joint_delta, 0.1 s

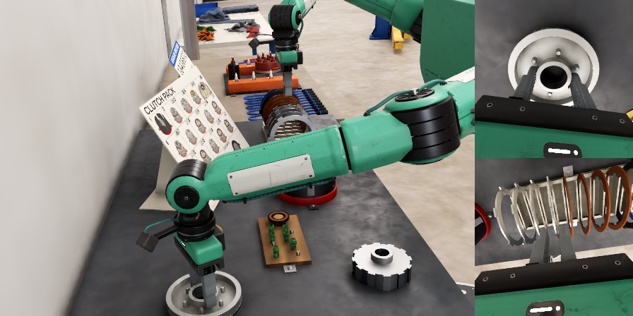R joints 122 49 -120 117 -74 77 -118, 505 -231 1046, -1 1 -100, -1 -100 -1, 16. L joints 87 38 -102 46 -81 77 -149, 762 459 889, 0 -1 -100, 41 -91 1, 52. Torso joints 639. Camera 699 1196 1450, -2 -92 -39, -100 5 -7

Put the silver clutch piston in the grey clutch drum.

L504501500502500504501486
